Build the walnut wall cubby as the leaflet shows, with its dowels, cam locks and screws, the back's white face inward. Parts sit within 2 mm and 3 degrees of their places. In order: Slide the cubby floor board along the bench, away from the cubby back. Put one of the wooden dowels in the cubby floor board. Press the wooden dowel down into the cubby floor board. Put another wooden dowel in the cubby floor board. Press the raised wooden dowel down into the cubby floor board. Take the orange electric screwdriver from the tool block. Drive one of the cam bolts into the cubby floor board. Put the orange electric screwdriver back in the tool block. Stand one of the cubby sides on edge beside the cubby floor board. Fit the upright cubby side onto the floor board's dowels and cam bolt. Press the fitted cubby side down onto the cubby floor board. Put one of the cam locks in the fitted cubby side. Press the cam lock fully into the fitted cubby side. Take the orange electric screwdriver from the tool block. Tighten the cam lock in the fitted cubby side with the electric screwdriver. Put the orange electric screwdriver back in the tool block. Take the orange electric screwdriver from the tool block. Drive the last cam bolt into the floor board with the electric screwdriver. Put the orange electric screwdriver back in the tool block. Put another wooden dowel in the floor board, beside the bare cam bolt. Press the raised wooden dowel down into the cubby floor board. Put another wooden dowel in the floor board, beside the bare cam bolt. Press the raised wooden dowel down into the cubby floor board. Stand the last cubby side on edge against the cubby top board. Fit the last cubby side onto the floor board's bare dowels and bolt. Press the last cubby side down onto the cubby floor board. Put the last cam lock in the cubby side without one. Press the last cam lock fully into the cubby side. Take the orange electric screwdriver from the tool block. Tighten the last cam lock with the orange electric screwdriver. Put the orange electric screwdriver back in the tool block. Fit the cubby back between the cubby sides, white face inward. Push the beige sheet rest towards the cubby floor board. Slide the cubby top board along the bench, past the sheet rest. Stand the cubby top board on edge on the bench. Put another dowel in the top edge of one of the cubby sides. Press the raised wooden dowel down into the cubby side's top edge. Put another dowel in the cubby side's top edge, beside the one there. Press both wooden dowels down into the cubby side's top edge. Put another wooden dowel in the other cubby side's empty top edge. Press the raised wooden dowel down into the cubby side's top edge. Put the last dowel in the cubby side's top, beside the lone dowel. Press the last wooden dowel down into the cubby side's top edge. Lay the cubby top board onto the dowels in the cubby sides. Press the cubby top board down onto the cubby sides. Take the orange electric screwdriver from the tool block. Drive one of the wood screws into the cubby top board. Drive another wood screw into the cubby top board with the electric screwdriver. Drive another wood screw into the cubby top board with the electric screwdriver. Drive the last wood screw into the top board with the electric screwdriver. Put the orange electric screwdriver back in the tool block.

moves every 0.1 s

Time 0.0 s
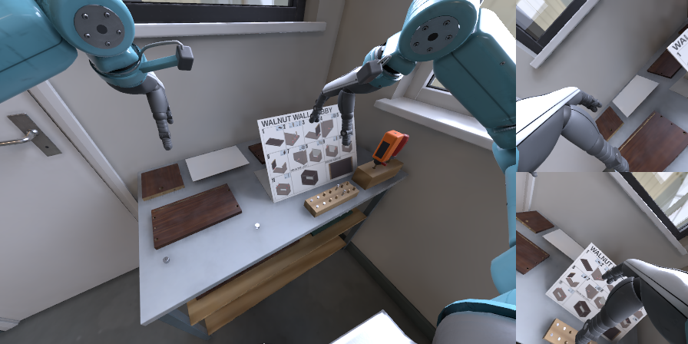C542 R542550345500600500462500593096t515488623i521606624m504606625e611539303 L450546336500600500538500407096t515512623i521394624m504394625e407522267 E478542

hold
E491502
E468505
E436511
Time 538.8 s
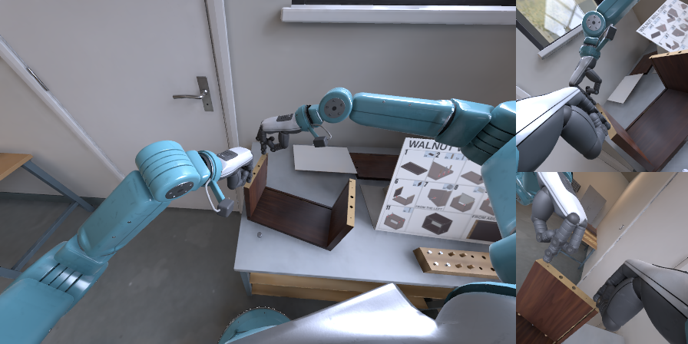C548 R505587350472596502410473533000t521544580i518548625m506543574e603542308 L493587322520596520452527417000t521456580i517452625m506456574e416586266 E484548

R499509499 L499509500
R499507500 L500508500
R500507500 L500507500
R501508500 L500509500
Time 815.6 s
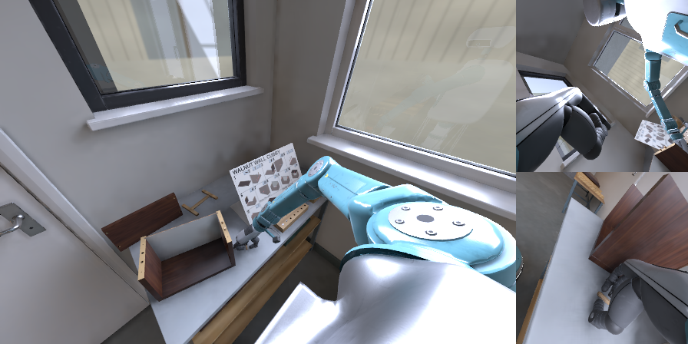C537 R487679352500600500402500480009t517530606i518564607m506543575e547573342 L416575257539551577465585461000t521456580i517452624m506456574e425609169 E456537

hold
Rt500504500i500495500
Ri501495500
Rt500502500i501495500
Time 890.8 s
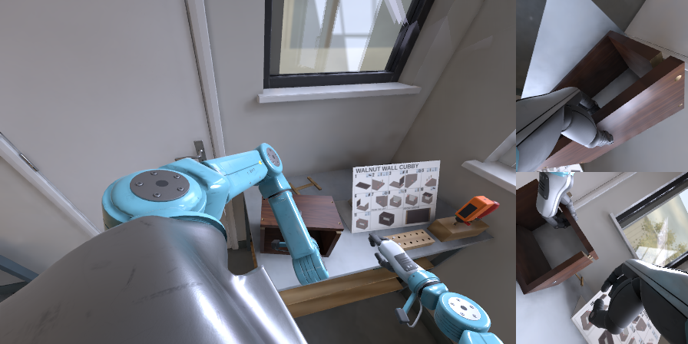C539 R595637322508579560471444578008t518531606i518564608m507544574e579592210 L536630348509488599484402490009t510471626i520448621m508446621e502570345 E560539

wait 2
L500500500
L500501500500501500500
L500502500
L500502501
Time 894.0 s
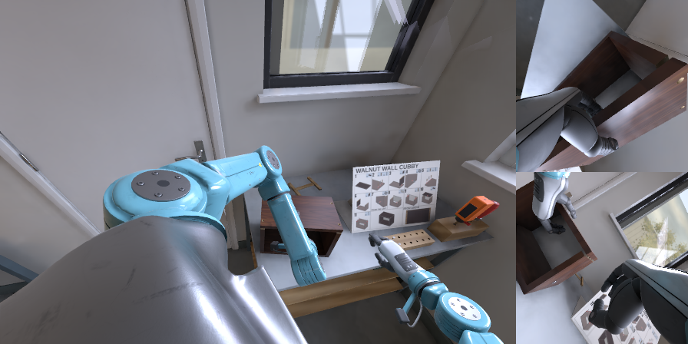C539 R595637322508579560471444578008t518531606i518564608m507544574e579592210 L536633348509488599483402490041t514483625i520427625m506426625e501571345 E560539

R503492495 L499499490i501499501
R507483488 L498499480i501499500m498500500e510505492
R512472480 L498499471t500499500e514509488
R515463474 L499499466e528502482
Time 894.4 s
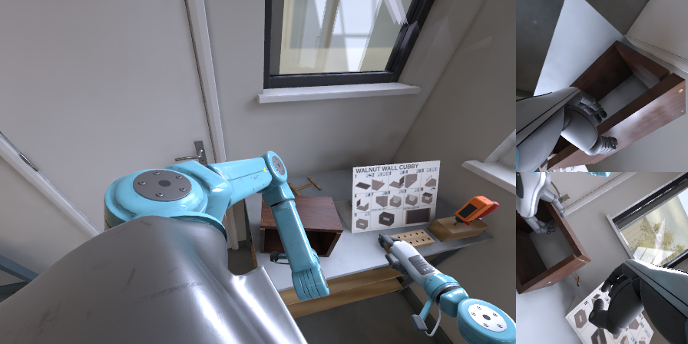C539 R597630318508579560471444578008t518531606i518564608m507544574e586589203 L535633341509488599483402490040t515481625i521426625m505426625e505573342 E560539

R516460472 L499499464499500500500e542491476
R516461473 L500496467498500500500e544484474
R512470478 L504494478492499501500m500499500e525481488
R508479485 L508492489486498501500e504479506
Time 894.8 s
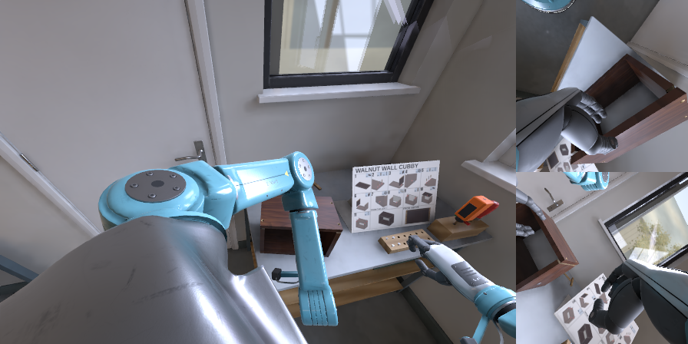C539 R604614306508579560471444578008t518531606i518564608m507544574e598578191 L536631327509496599484401498040t515481625i521426625m504426625e519568334 E560539

R503489494 L510490496482498501500
L512490497481499501500
R500500500 L513490497481499501500
L513490497482499501500
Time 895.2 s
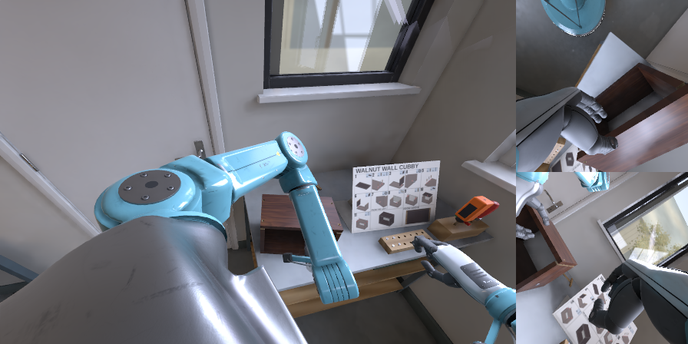C539 R605612305508579560471444578008t518531606i518564608m507544574e599576188 L541629326508520598485403521040t515481625i521426625m504425625e515559341 E560539

L512489498482499501500
L512490498481499502500
L512490498481499502500
L513490498481499501500
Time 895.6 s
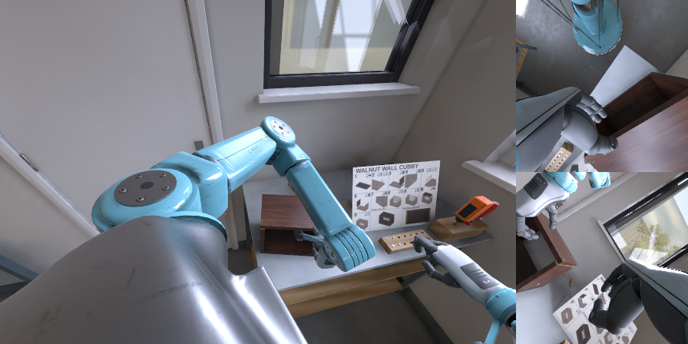C539 R605612305508579560471444578008t518531606i518564608m507544574e599576188 L546625324505549587487414549040t515481625i521426625m504425625e508552347 E560539

L513490498481500501500
L512490499481499501500
L512491499482499501500
L512491499482499501500
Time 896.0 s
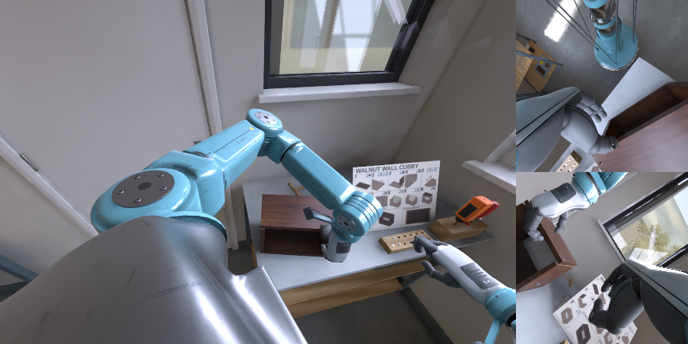C539 R605612305508579560471444578008t518531606i518564608m507544574e599576188 L551622323504568573487428568040t515481625i521426625m504425625e501549351 E560539

L513491499481499501500
L513491499481499501500
L512491499481500501500
L512491499482500501500
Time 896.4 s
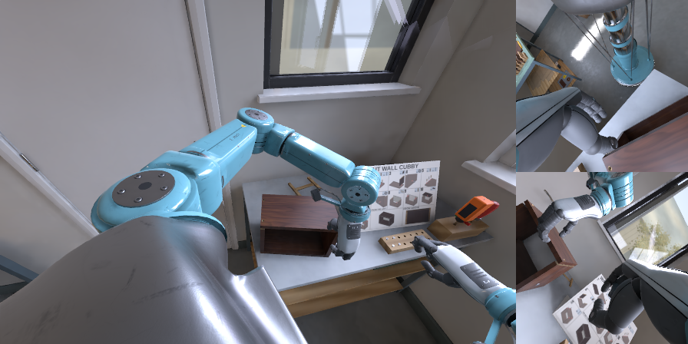C539 R605612305508579560471444578008t518531606i518564608m507544574e599576188 L557618321502587549488452587040t515481625i521426625m504425625e496548353 E560539

L512492499482499501500e497501501
L512492499481499502500e500502500
L513492500481499501500
L513492499481499501500
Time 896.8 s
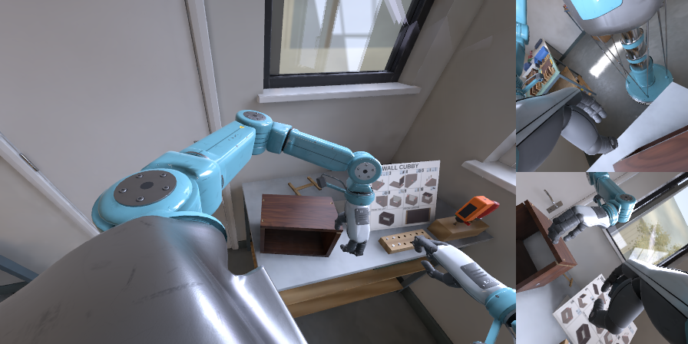C539 R605612305508579560471444578008t518531606i518564608m507544574e599576188 L562615320500597523487477596040t515481625i521426625m504425625e495549353 E560539

L512493499482499501500
L512493499482499501500
L512493499481499501500
L512493499481499502500
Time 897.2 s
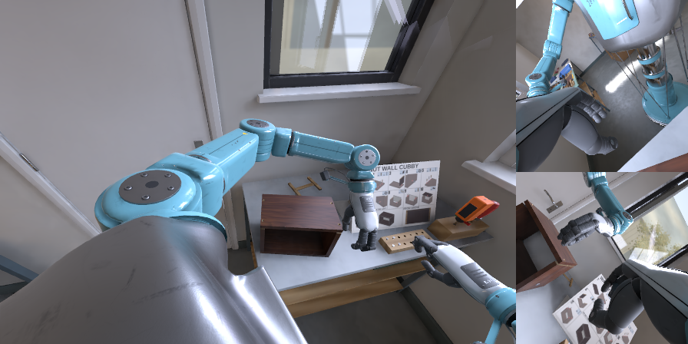C539 R605612305508579560471444578008t518531606i518564608m507544574e599576188 L567612319498600496486504599040t515481625i521426625m504425625e498554351 E560539

L512494499482500501500
L511495499484500501500
L508496499488499501500
L505497500492499501500
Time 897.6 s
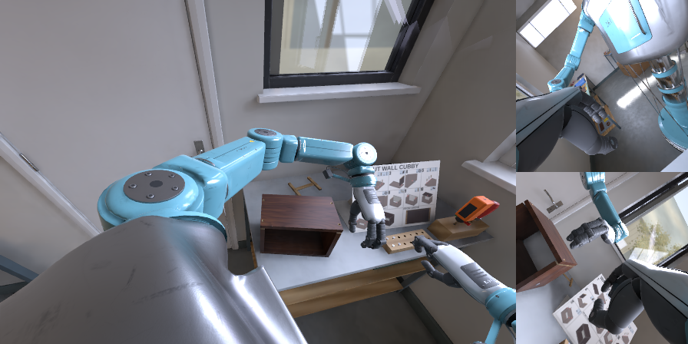C539 R605612305508579560471444578008t518531606i518564608m507544574e599576188 L571610317497597475485525596040t515481625i521426625m504425625e503558348 E560539

L503499500496500500500
hold
L500500500500500500500
hold
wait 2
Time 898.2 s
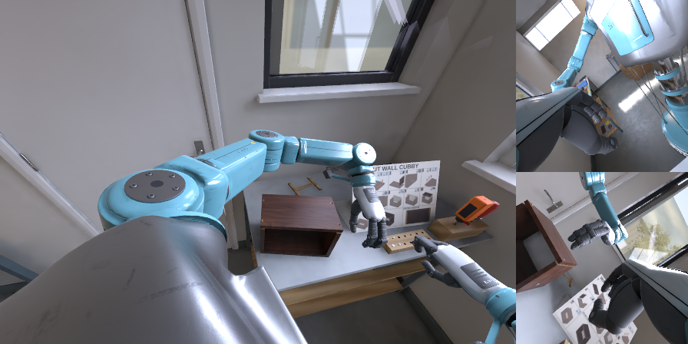C539 R605612305508579560471444578008t518531606i518564608m507544574e599576188 L571609317497596472485527595040t515481625i521426625m504425625e504559348 E560539

B501499502
B502498509
B505496519
B507493529
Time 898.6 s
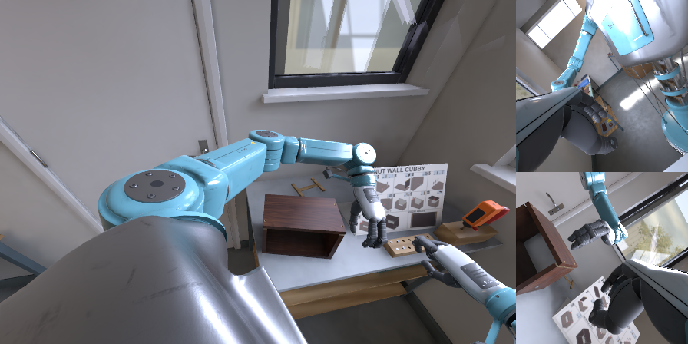C539 R605612305508579560471444578008t518531606i518564608m507544574e598576187 L571609317497596472485527595040t515481625i521426625m504425625e505559348 E560539

B510491538
B512489546
B515487554
B516486561
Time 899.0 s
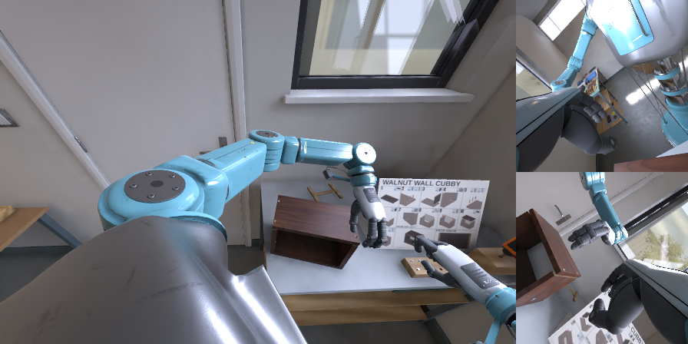C539 R605612305508579560471444578008t518531606i518564608m507544574e597576186 L571609317497596472485527595040t515481625i521426625m504425625e506559348 E560539

B518485567
B519484572
B520483576
B521482579
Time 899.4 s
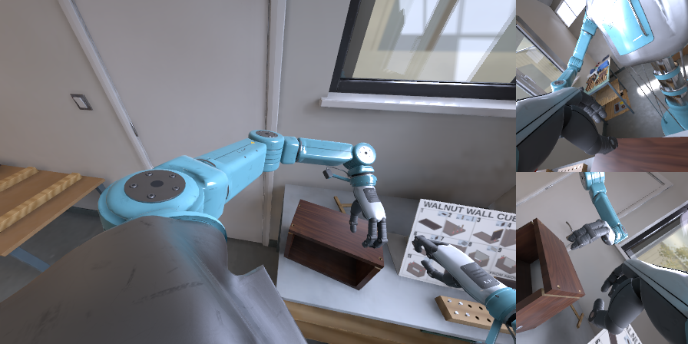C539 R605612305508579560471444578008t518531606i518564608m507544574e596576186 L571609317497596472485527595040t515481625i521426625m504425625e506559348 E560539

B522482580
B522482580
B521482579
B521483577
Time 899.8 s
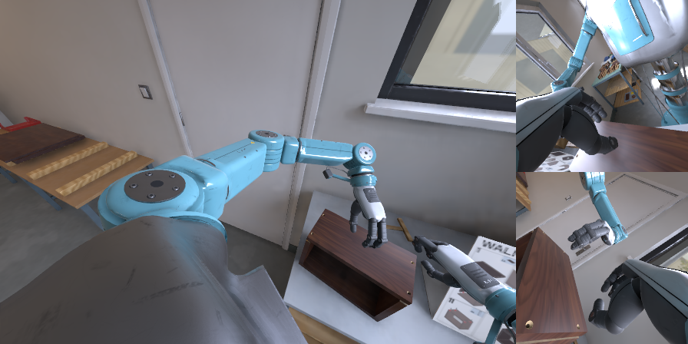C539 R605612305508579560471444578008t518531606i518564608m507544574e596576186 L571609317497596472485527595040t515481625i521426625m504425625e506559348 E560539

B520483574
B519484569
B517486564
B515487557
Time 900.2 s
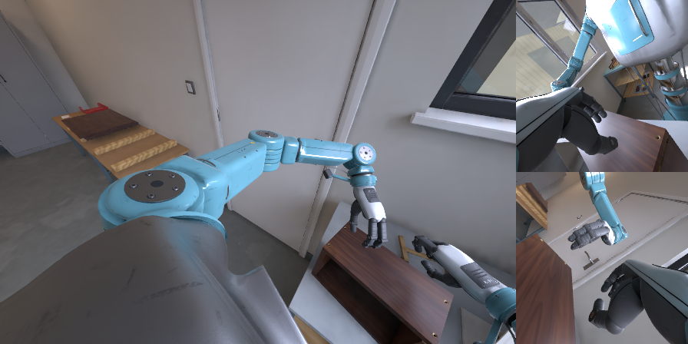C539 R605612305508579560471444578008t518531606i518564608m507544574e597576186 L571609317497596472485527595040t515481625i521426625m504425625e505559348 E560539

B513489549
B510490541
B508492532
B506495523
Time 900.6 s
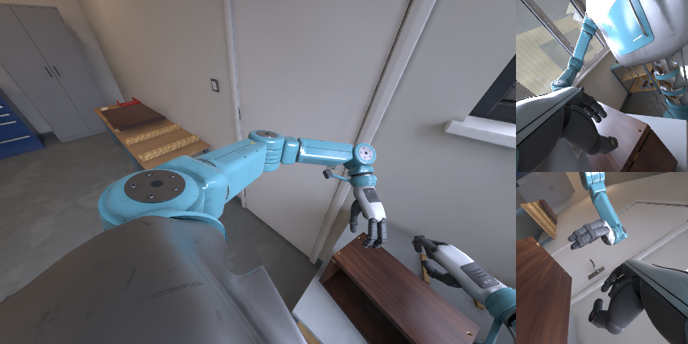C539 R605612305508579560471444578008t518531606i518564608m507544574e598576188 L571609317497596472485527595040t515481625i521426625m504425625e504559348 E560539

B503497513
hold
hold
hold
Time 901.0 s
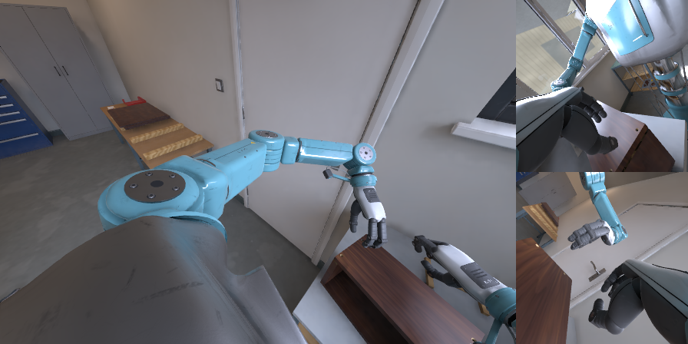C539 R605612305508579560471444578008t518531606i518564608m507544574e599576189 L571609317497596472485527595040t515481625i521426625m504425625e504559348 E560539

hold
hold
hold
hold
E495501
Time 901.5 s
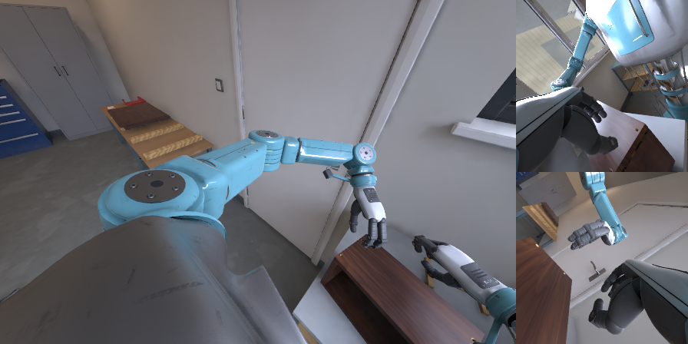C539 R605612305508579560471444578008t518531606i518564608m507544574e599576189 L571609317497596472485527595040t515481625i521426625m504425625e504559348 E560539

E476506
E446513
E412521
E384527
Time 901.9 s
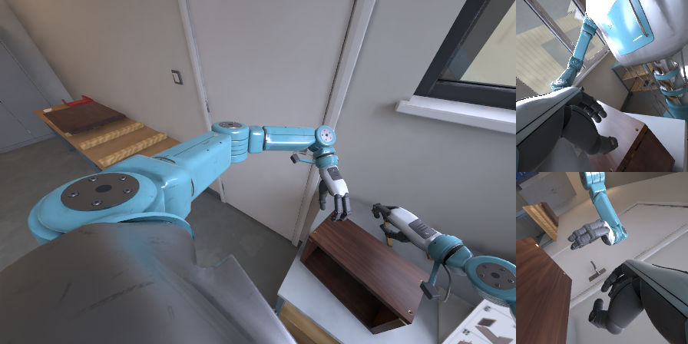C542 R583611329493579560453444568008t518531606i518564608m507544574e606575215 L547608333504596472462527588040t515481625i521426625m504425625e475558345 E546542

E367531
E364532
E377529
E402523
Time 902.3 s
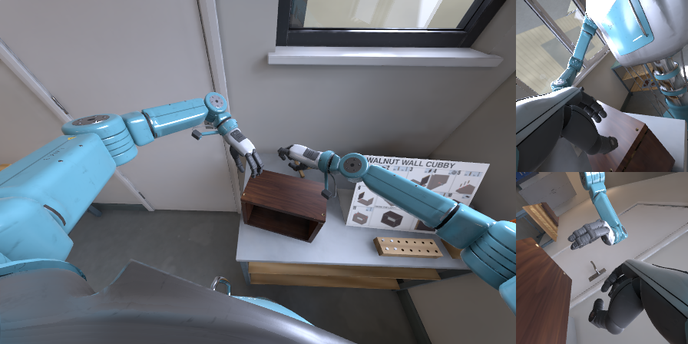C550 R517608359462579547424444532008t518531606i518564608m507544574e598572275 L485606343518596479421527554040t515481625i521426625m504425625e417555315 E513550

E438515
hold
hold
hold
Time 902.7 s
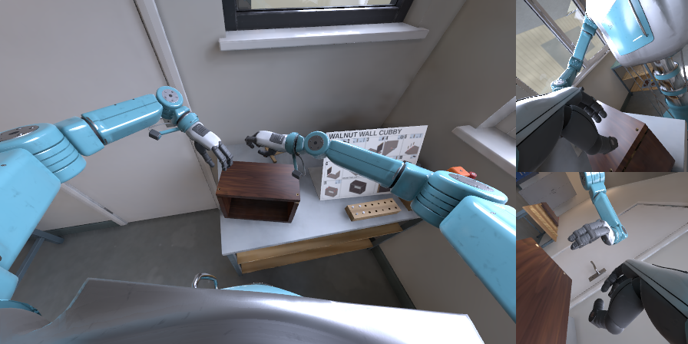C552 R497608361455579540420444520008t518531606i518564608m507544574e590571290 L468605340521596482413527541040t515481625i521426625m504425625e405555301 E504552

hold
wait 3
Lt509495500i501492501m500498501
Lt536479495i502473498m500480503
Lt551457481i504451488m500457499
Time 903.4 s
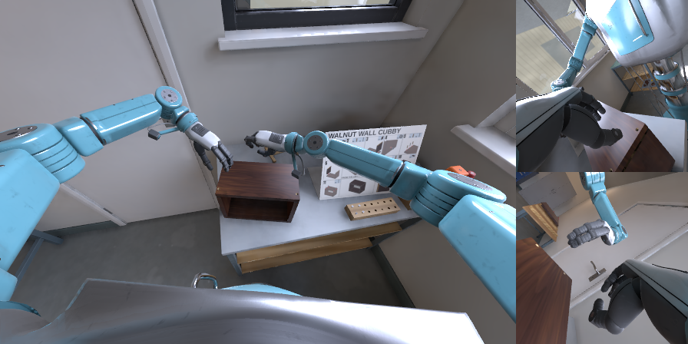C552 R497608361455579540420444520008t518531606i518564608m507544574e590571290 L468605340521596482413527541044t539470624i522407625m504413628e404555301 E504552

Lt542441464i505445476m500441487
Lt507436455i504464478m500445476
Lt488454465i502483485
Lt491480484m500490492
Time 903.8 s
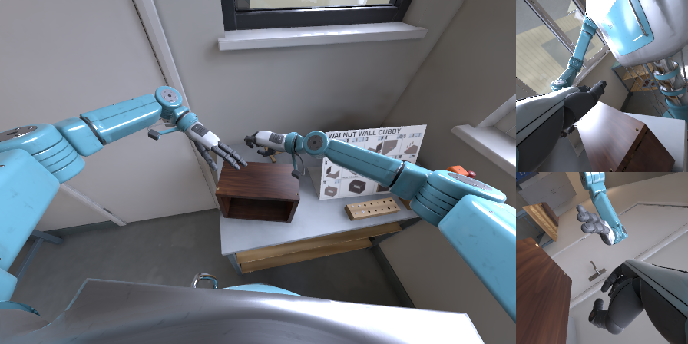C552 R497608361455579540420444520008t518531606i518564608m507544574e590571290 L468605340521596482413527541030t561401577i526361601m504350606e404555301 E504552

Lt495495497i498503503m500504503
Lt498511508i492531522m500534518
Lt489525513i491562528m500582507
Lt478539509i494579517m502593473
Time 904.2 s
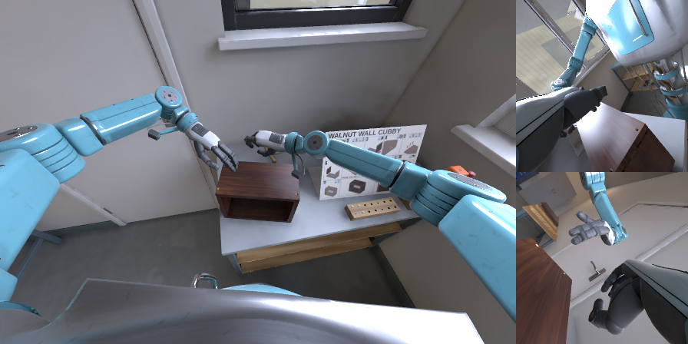C552 R497608361455579540420444520008t518531606i518564608m507544574e590571290 L468605340521596482413527541003t555409585i519390622m504392625e404555301 E504552

Lt467545496i498561503m502564454
Lt476532493i500532496
hold
Lt494504497i501505499
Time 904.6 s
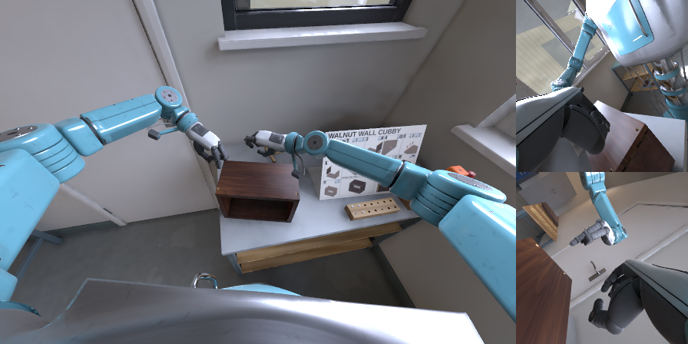C552 R497608361455579540420444520008t518531606i518564608m507544574e590571290 L468605340521596482413527541000t524453582i517450625m506456579e404555301 E504552

Lt497503499m501501498
Rt508504502i499505504m499500503 Lt498502499i500501500m501500495
Rt531518501i497529510m499504523 Li500501500
Rt544536492i502556505m496541549 Lt499501500m500500497
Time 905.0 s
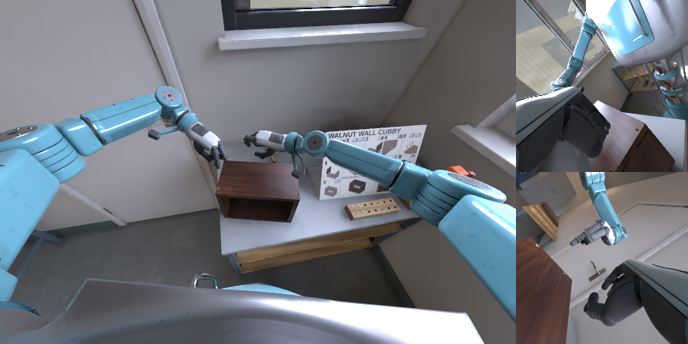C552 R496608361455579540420444520008t529535609i516573614m507543582e590571290 L468605340521596482413527541000t522455580i517451625m506456575e404555301 E504552

Rt538550478i508567487m497594533
Rt513554467i510548480m497597505
Rt494540473i508522484m503563482
Rt492520485i504506494m503519488
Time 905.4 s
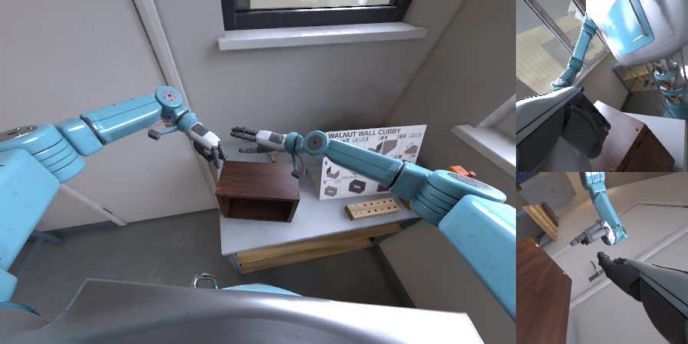C552 R496608361455579540420444520030t563599576i526641600m503646610e590571290 L468605340521596482413527541000t521456581i517453624m506457574e404555301 E504552

Rt494506497i499495505m502505496
Rt497490507i492467524m500474514
Rt490475513i491435529m500422509
Rt479461510i494422518m502403472
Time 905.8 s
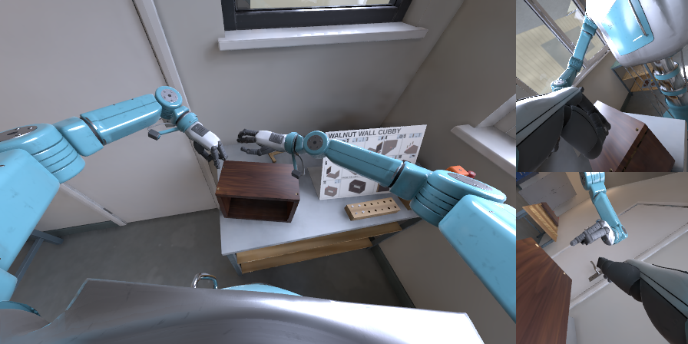C552 R497608361455579540420444520000t553585586i517595627m504589624e590571290 L468605340521596482413527541000t521456581i517453624m506457574e404555301 E504552

Rt467455498i498442503m502432451
Rt475468494m502475459
Rt485481495i500491498
Rt494494498i500497499
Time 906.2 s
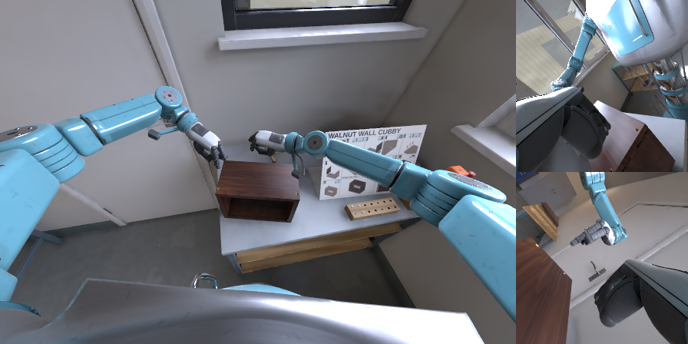C552 R496608361455579540420444520000t524547582i516553626m506543575e590571290 L468605340521596482413527541000t521456581i517453624m506457574e404555301 E504552

Rt496497498i501495499 L500501500
R507501496498500499500t498498498 L501508502
R516502490495501498500 L503517504
R527503484491501496500 L504524505
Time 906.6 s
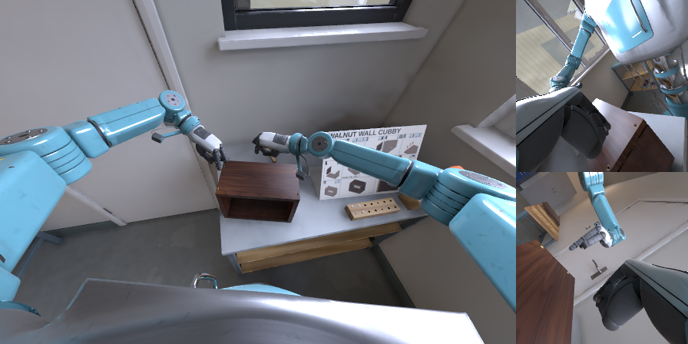C552 R501608358457582537419447523000t521545580i517548625m506543575e593569290 L468610341521596482413527541000t521456581i517453624m506457574e406556302 E504552

R536504478487501494500 L504527505500501500500
R542505474485501494500e533472490 L502521503
R544506472485502494500e532475486 L501514501
R544506472485502493500 L500507500
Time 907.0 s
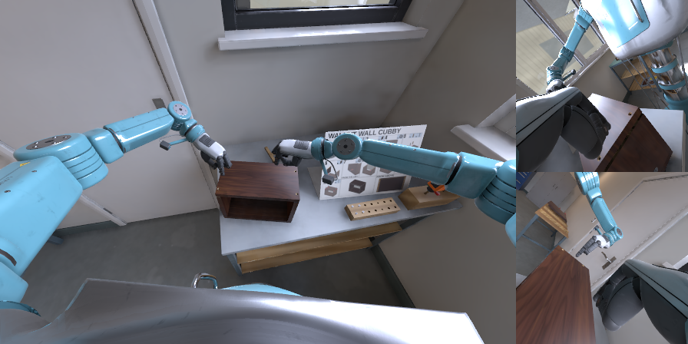C552 R519611346465592520415460535000t521544580i517548625m506543575e607558285 L469617342521596482413527542000t521456581i517453624m506457574e411561303 E504552

R543507473485501493500
R535510478487501494500
R524513485491500496500
R512513492495500498500
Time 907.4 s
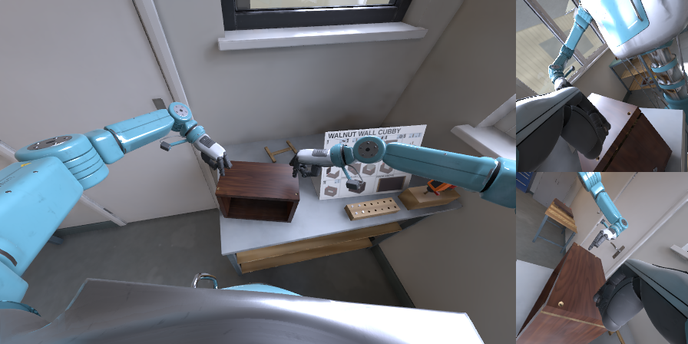C552 R532615338472596506413472541000t521544580i517548625m506543575e615555279 L469618342521596482413527542000t521456581i517453624m506457574e411561303 E504552

R505510497
R501506500
hold
hold
hold
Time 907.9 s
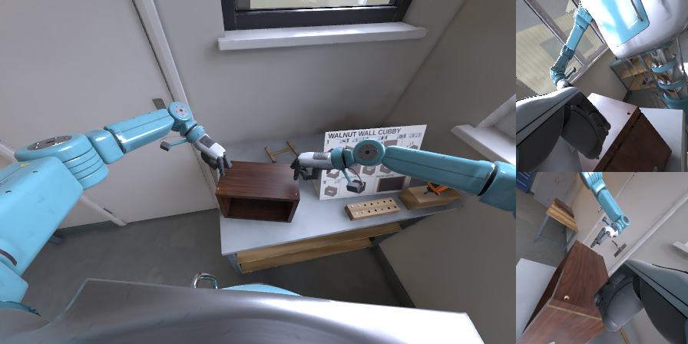C552 R533618337473596505413473542000t521544580i517548625m506543575e615556278 L469618342521596482413527542000t521456581i517453624m506457574e411561303 E504552

R500504500 L499504500
R499509500 L499509500500499500500
R499510500 L500510500
R500508500 L500508501
